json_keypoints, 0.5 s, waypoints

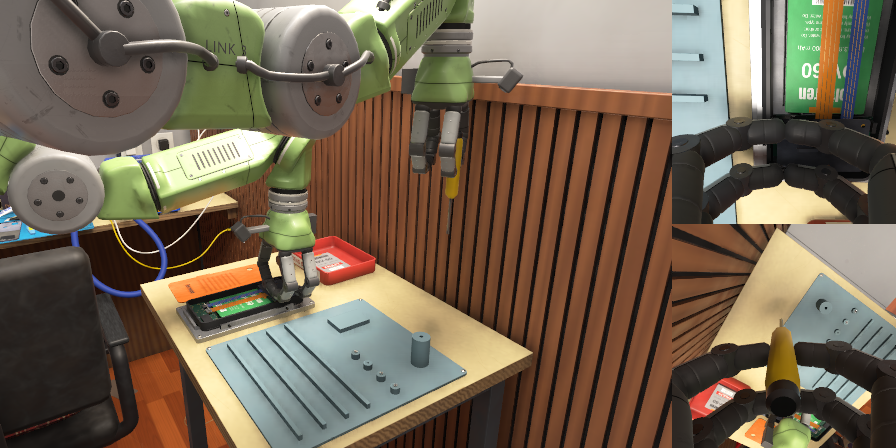R 627 -86 1061, 0 0 -100, -89 -46 0, 11, tips 19 -14 130, 18 13 131, -18 6 130, -18 -6 130. L 515 116 840, -7 1 -100, 13 99 0, 0, tips 18 7 130, 18 -6 130, -18 -8 130, -18 8 131. Base. Camera 116 -478 1218, 61 72 -34, 76 -65 0
{"right": {"points": [627.0, -85.9, 1181.4, 640.5, -79.0, 1061.3, 613.0, -93.2, 1061.4], "thumb": [18.8, -14.3, 130.4], "index": [18.4, 12.7, 130.9], "middle": [-18.4, 6.0, 129.7], "ring": [-18.4, -5.6, 129.7]}, "left": {"points": [523.2, 115.6, 959.9, 516.6, 126.2, 840.1, 513.9, 106.4, 840.2], "thumb": [18.2, 6.9, 130.0], "index": [18.4, -6.4, 129.6], "middle": [-18.4, -7.7, 130.3], "ring": [-18.4, 8.1, 130.5]}, "base": [0.0, 0.0, 0.000]}

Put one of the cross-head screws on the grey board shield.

{"right": {"points": [627.3, -85.9, 1181.3, 636.0, -81.5, 1061.3, 618.2, -90.7, 1061.4], "thumb": [18.2, -5.8, 126.3], "index": [25.4, -1.3, 121.9], "middle": [-18.4, -5.4, 122.2], "ring": [-18.4, 5.8, 122.2]}, "left": {"points": [523.2, 115.0, 958.6, 516.5, 128.7, 838.9, 513.0, 103.3, 838.9], "thumb": [18.2, 10.5, 130.6], "index": [18.4, -10.1, 130.3], "middle": [-18.4, -11.2, 130.5], "ring": [-18.4, 10.6, 130.5]}, "base": [0.0, -0.1, 0.000]}
